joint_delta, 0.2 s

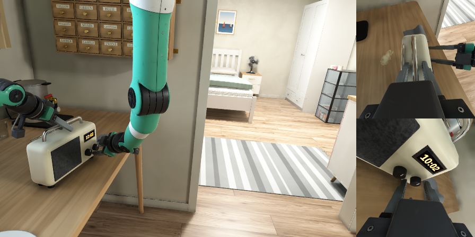R joints -22 -7 55 -47 22 -13, 301 -6 61, 69 57 -44, 67 -28 68, 41. L joints -29 -35 119 -8 -36 10, 240 89 169, 69 -29 -67, -39 -92 0, 29. Torso joints 411. Base. Camera -554 -199 494, 93 -13 -33, -12 -99 6

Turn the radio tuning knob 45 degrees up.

R494507487519500483500 L495503492496498507500 B500500500
